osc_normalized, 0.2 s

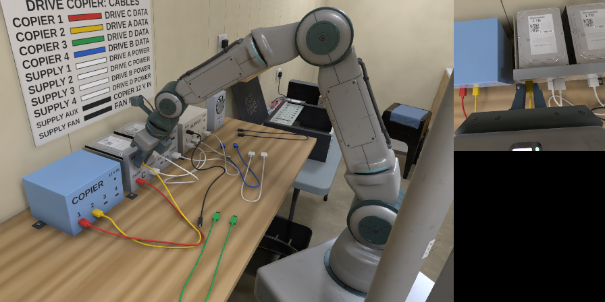R 522 377 99, 39 28 -87, 58 -81 0, 15. Base. Camera -249 565 548, 76 -45 -47, -48 -88 6

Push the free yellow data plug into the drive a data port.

[0.003, 0.001, -0.002, 0.000, 0.000, 0.000, 0.53, 0.000, 0.000, 0.000]
